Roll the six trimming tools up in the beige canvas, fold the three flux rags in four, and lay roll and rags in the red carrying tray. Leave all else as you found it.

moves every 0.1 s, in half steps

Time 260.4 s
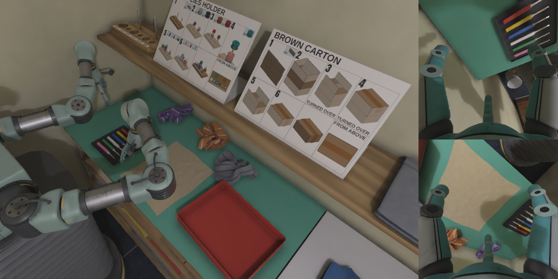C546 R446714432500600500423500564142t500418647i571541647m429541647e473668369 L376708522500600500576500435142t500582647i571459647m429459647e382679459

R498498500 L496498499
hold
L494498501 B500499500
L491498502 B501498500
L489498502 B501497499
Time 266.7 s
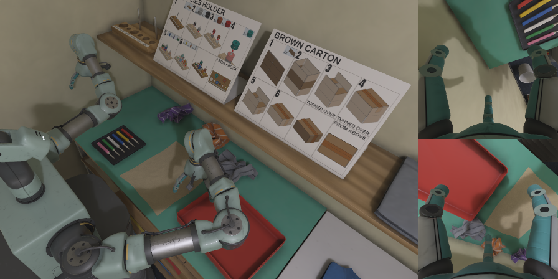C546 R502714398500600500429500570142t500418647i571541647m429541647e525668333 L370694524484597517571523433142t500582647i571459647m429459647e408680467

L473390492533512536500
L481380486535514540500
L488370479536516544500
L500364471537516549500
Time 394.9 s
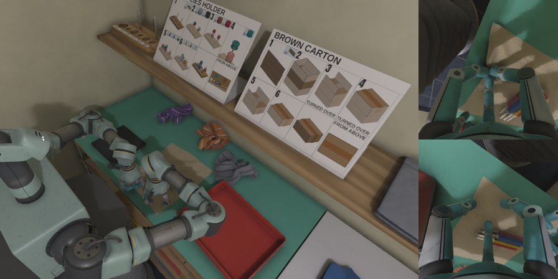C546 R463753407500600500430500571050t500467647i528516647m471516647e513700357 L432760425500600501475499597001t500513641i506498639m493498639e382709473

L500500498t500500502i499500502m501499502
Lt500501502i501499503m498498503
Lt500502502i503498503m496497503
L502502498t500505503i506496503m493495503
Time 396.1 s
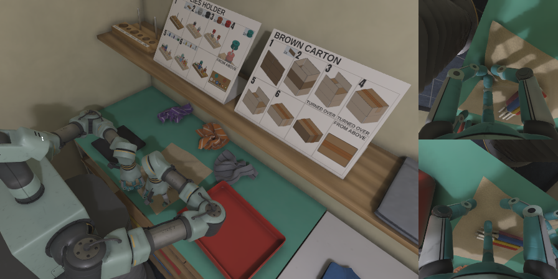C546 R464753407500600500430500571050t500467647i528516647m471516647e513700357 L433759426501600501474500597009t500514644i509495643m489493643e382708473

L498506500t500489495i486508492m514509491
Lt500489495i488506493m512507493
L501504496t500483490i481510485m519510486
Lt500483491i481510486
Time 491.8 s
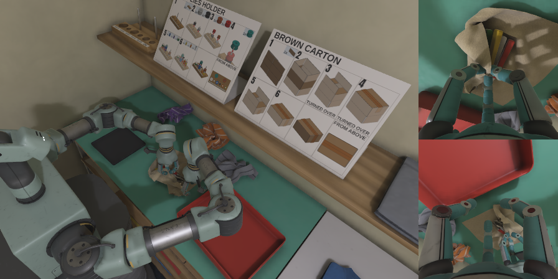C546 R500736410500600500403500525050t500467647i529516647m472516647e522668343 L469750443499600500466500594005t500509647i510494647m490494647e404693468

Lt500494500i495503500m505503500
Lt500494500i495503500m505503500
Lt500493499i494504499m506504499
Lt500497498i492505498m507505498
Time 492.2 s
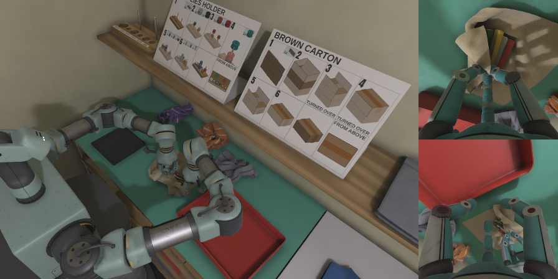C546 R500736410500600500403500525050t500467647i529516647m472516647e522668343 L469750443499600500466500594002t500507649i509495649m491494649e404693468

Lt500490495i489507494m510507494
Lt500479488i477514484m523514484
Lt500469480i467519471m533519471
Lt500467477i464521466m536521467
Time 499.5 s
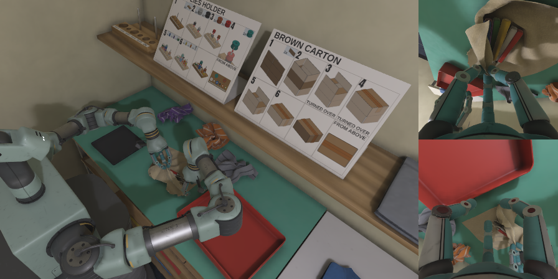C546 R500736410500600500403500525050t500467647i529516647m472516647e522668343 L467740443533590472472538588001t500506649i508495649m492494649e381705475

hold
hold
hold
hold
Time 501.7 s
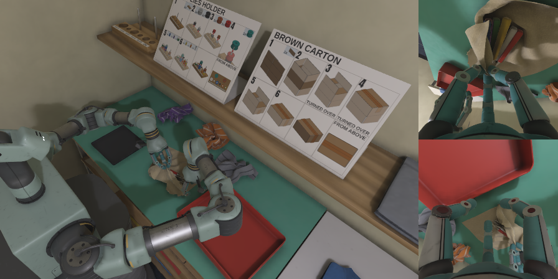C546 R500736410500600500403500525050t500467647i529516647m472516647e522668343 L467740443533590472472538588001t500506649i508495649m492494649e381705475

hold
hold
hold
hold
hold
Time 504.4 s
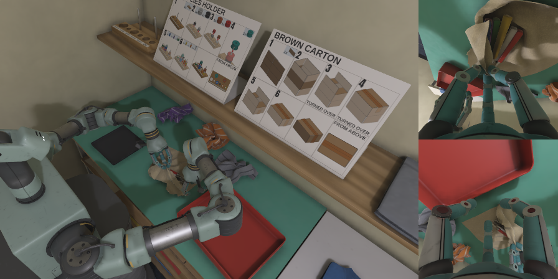C546 R500736410500600500403500525050t500467647i529516647m472516647e522668343 L467740443533590472472538588001t500506649i508495649m492494649e381705475

hold
hold
hold
hold
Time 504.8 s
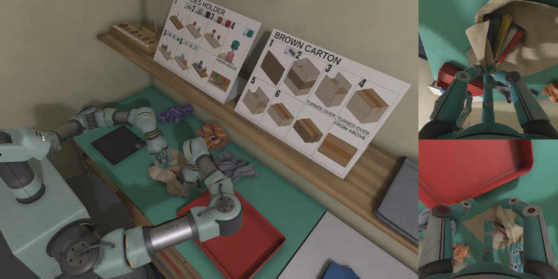C546 R500736410500600500403500525050t500467647i529516647m472516647e522668343 L467740443533590472472538588001t500506649i508495649m492494649e381705475

hold
hold
hold
hold
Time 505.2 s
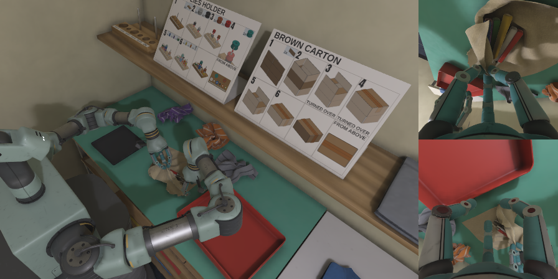C546 R500736410500600500403500525050t500467647i529516647m472516647e522668343 L467740443533590472472538588001t500506649i508495649m492494649e381705475

hold
hold
hold
hold
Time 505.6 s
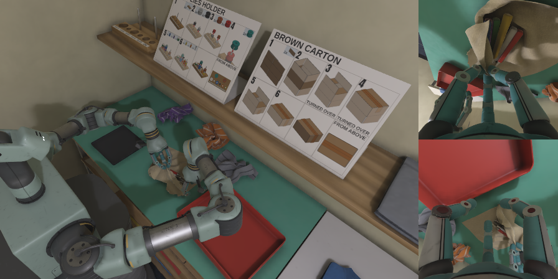C546 R500736410500600500403500525050t500467647i529516647m472516647e522668343 L467740443533590472472538588001t500506649i508495649m492494649e381705475

hold
hold
hold
hold
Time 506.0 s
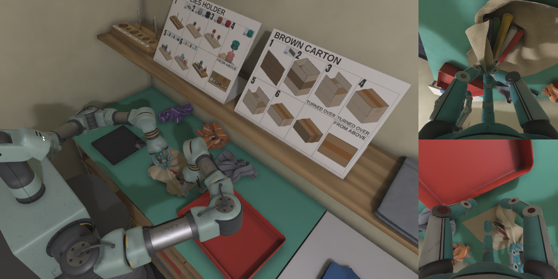C546 R500736410500600500403500525050t500467647i529516647m472516647e522668343 L467740443533590472472538588001t500506649i508495649m492494649e381705475

hold
hold
hold
hold
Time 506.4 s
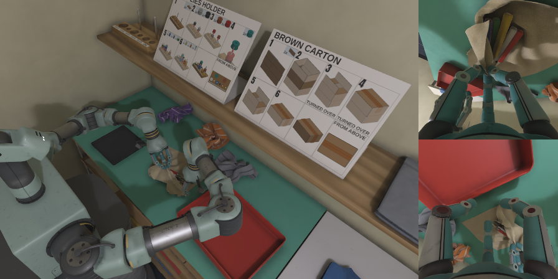C546 R500736410500600500403500525050t500467647i529516647m472516647e522668343 L467740443533590472472538588001t500506649i508495649m492494649e381705475

hold
hold
hold
hold
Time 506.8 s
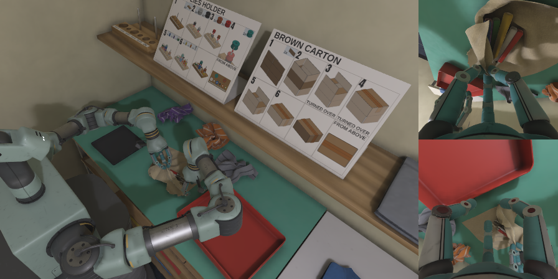C546 R500736410500600500403500525050t500467647i529516647m472516647e522668343 L467740443533590472472538588001t500506649i508495649m492494649e381705475

hold
hold
hold
hold
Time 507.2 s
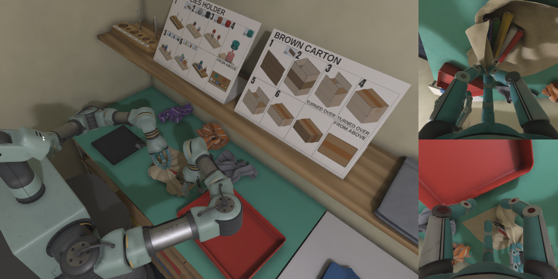C546 R500736410500600500403500525050t500467647i529516647m472516647e522668343 L467740443533590472472538588001t500506649i508495649m492494649e381705475

hold
hold
hold
hold
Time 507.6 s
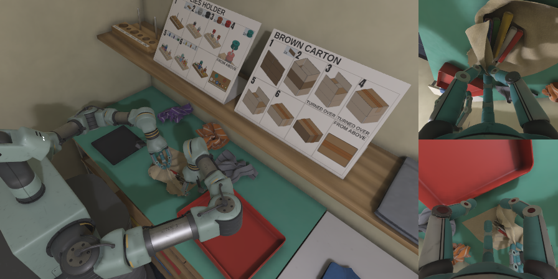C546 R500736410500600500403500525050t500467647i529516647m472516647e522668343 L467740443533590472472538588001t500506649i508495649m492494649e381705475

hold
hold
hold
hold
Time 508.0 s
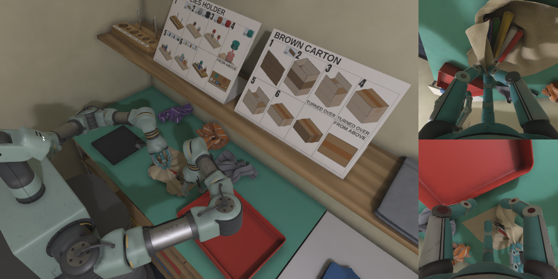C546 R500736410500600500403500525050t500467647i529516647m472516647e522668343 L467740443533590472472538588001t500506649i508495649m492494649e381705475

hold
hold
hold
hold
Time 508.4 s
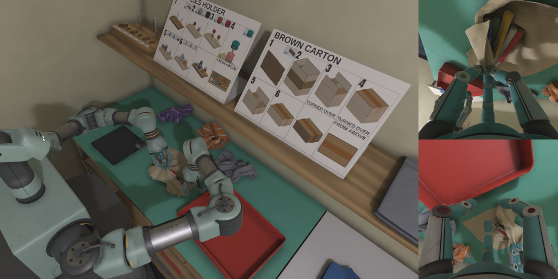C546 R500736410500600500403500525050t500467647i529516647m472516647e522668343 L467740443533590472472538588001t500506649i508495649m492494649e381705475

hold
hold
hold
hold
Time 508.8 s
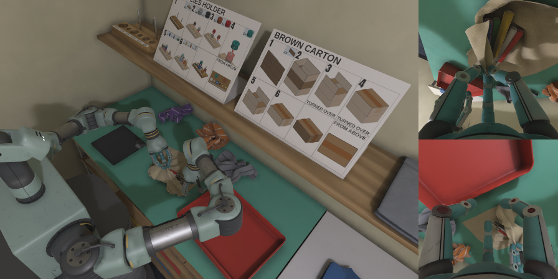C546 R500736410500600500403500525050t500467647i529516647m472516647e522668343 L467740443533590472472538588001t500506649i508495649m492494649e381705475

hold
hold
hold
hold
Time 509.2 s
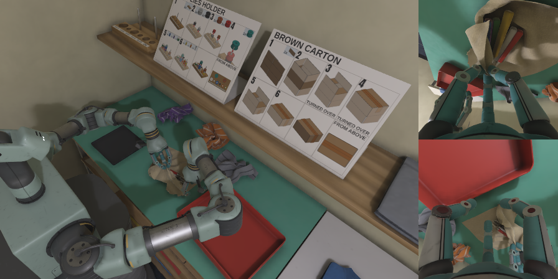C546 R500736410500600500403500525050t500467647i529516647m472516647e522668343 L467740443533590472472538588001t500506649i508495649m492494649e381705475

hold
hold
hold
R492498498504500501500 L498496500496500497500
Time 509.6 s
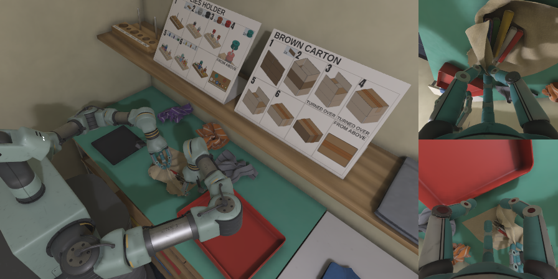C546 R500736410500600500403500525050t500467647i529516647m472516647e522668343 L467740443533590472472538588001t500506649i508495649m492494649e381705475

R486500497510500502500 L498496500493500496500
R477500493518500504500 L496496499487502493500
R471502492522500504500 L496496499483502492500
R465502491525500505500 L496494499482502490500
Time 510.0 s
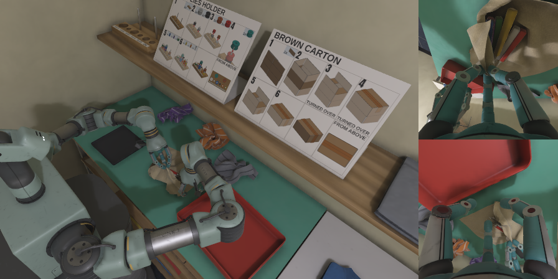C546 R497736410498600509403496525050t500467647i529516647m472516647e523671340 L466740443535587465474545586001t500506649i508495649m492494649e379707474

R463504490527500506500 L496494501480502490500
R461504490529500506500 L496494501480502490500
R461504490529500506500 L494494501480502490500
R463504490529500506500 L496494501480502490500
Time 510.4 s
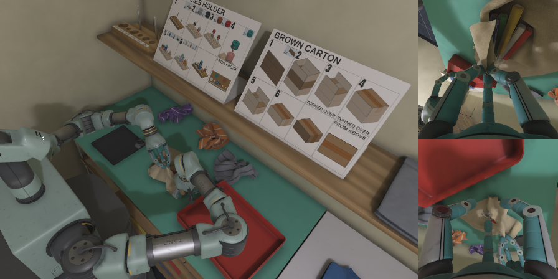C546 R491737409495597525403489524050t500467647i529516647m472516647e525676332 L466739443540580455478556580001t500506648i508495649m492494649e376711474

R463504490529500506500 L496494499478502489500
R463504490529500506500 L496496501477502491500
R463504490527500506500 L496494501477502491500
R461504490527500506500 L494494501480502490500
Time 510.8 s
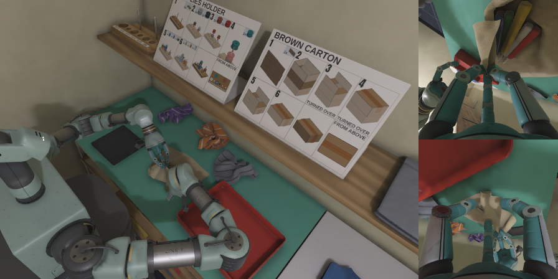C546 R485738408492591540404483521050t500467647i529516647m472516647e526682326 L466738443543572445482566573001t500506648i508494649m492494649e373715473

R463504492527500506500 L494494501480502490500
R461504492529498506500 L494496499480502490500
R463504492529498506500 L496494501480502490500
R467504491525500505500 L496496499483502492500
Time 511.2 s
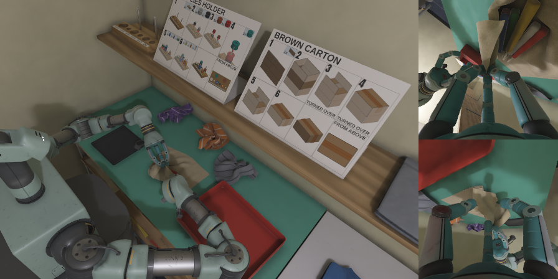C546 R479739407489583554404476517050t500467647i529516647m472516647e526689319 L465738443546562437487575565001t500506648i508494649m492494649e371718471

R475502493520500504500 L498494500485502493500
hold
hold
R496498499
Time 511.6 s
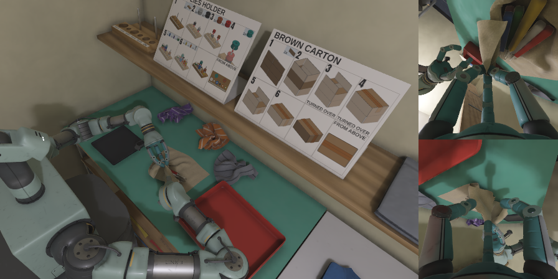C546 R476739407488580559405474516050t500467647i529516647m472516647e526693316 L465737443547558433489579561001t500506648i508494649m492494649e370720470

hold
hold
hold
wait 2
R496498499
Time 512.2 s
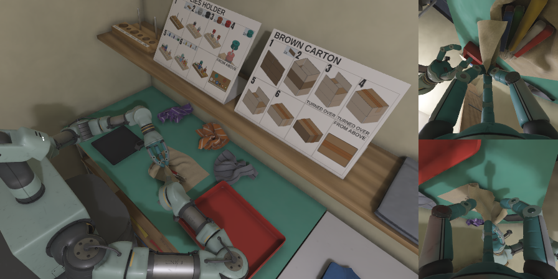C546 R476739407488580559405474516050t500467647i529516647m472516647e526694316 L465737443547558433489579561001t500506648i508494649m492494649e370720470

hold
hold
hold
hold
hold
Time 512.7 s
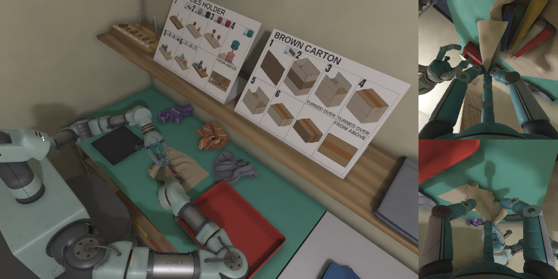C546 R476739407488580559405474516050t500467647i529516647m472516647e526694317 L465737443547558433489579561001t500506648i508494649m492494649e370720470

hold
hold
hold
hold
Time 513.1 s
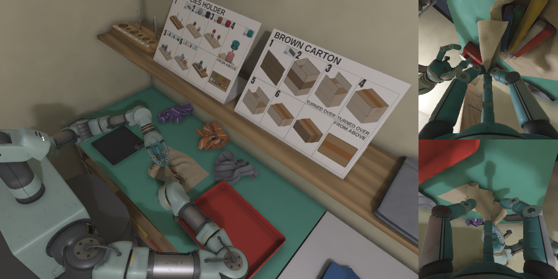C546 R476739407488580559405474516050t500467647i529516647m472516647e526694317 L465737443547558433489579561001t500506648i508494649m492494649e370720470

hold
hold
hold
hold
hold
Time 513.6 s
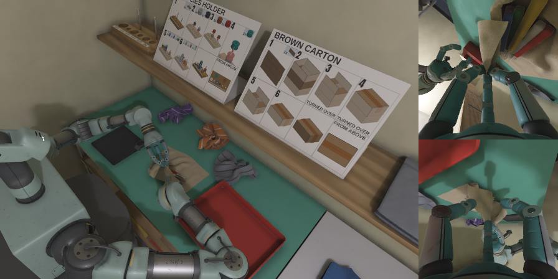C546 R476739407488580559405474516050t500467647i529516647m472516647e526694317 L465737443547558433489579561001t500506648i508494649m492494649e370720470

hold
hold
hold
hold
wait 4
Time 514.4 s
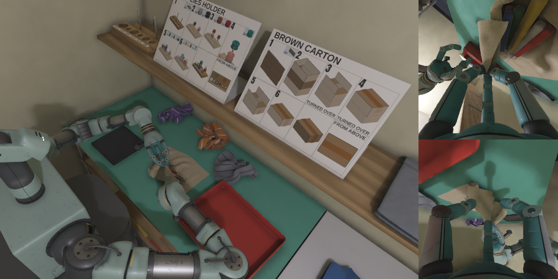C546 R476739407488580559405474516050t500467647i529516647m472516647e526694317 L465737443547558433489579561001t500506648i508494649m492494649e370720470

hold
hold
hold
hold
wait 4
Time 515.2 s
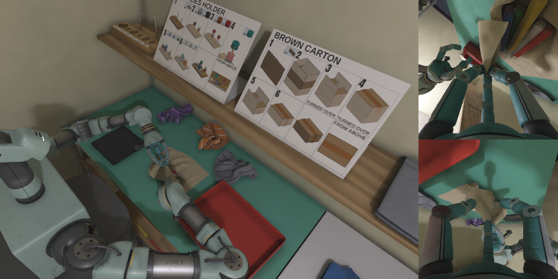C546 R476739407488580559405474516050t500467647i529516647m472516647e526694317 L465737443547558433489579561001t500506648i508494649m492494649e370720470

L498494498
L496492497
L497486495
L495482495
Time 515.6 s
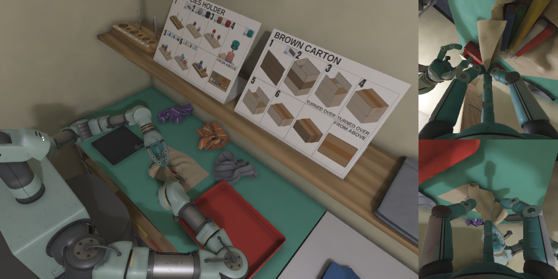C546 R476739407488580559405474516050t500467647i529516647m472516647e526694317 L465736443547558433489579561001t500506648i508494649m492494649e370720471

L497478493
L497478493
L497478493
L495480493
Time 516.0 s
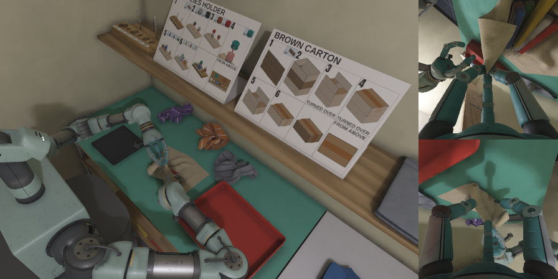C546 R476739407488580559405474516050t500467647i529516647m472516647e526694317 L465733442547558434489578561001t500506648i508494649m492494649e370719471

L495482495
L497484495
hold
hold
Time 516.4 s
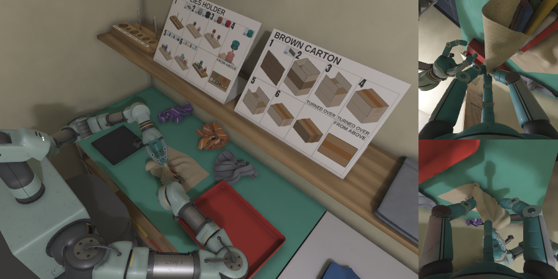C546 R476739407488580559405474516050t500467647i529516647m472516647e526694317 L464731441547558434489578561001t500506648i508494649m492494649e370718472

hold
hold
hold
hold
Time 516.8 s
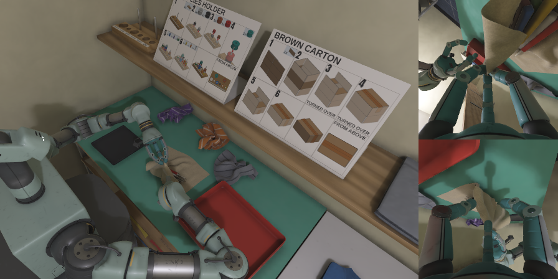C546 R476739407488580559405474516050t500467647i529516647m472516647e526694317 L464731441547558433489579561001t500506648i508494649m492494649e370718472

hold
hold
hold
hold
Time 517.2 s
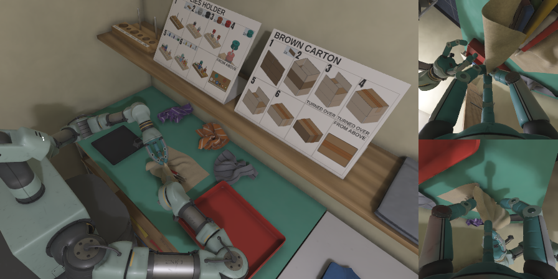C546 R476739407488580559405474516050t500467647i529516647m472516647e526694317 L464731441547558433489579561001t500506648i508494649m492494649e370718472

hold
hold
hold
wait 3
L502500502502500502500
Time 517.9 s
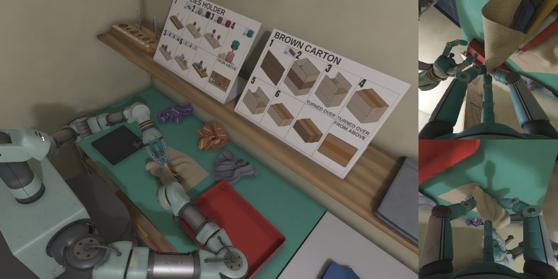C546 R476739407488580559405474516050t500467647i529516647m472516647e526694317 L464731441547558433489579561001t500506648i508494649m492494649e370718472

L507502508503500507500
L513508515503502513500
L518512522505502517500
L521514525506504520500
